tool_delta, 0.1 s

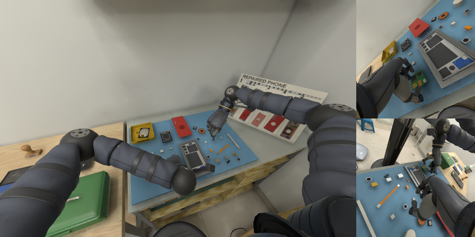R 200 489 405, 0 100 0, -66 0 -75, 11, tips 18 28 107, 18 65 108, 6 43 74, -9 40 66, -21 39 60. L -4 551 236, -1 100 2, 31 2 -95, 29, tips 16 -17 107, 16 -77 107, 6 -44 74, -10 -40 66, -21 -39 60. Base. Camera 1457, 0 68 73, 100 0 0

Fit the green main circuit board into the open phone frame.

R500500500500500500501t499500500i500500500m500500500r500500500l500500500 L500500513500500500500t500500500i500500500m500500501r500500499l500500500 B500500500
